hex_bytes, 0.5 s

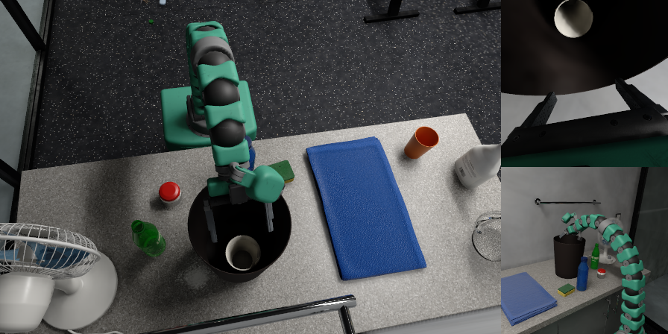R 14 750 205, 16 64 -75, 98 0 20, 110. Camera 1039, 4 90 43, 100 -4 0

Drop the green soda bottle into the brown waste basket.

8B056E40A72F83975A000
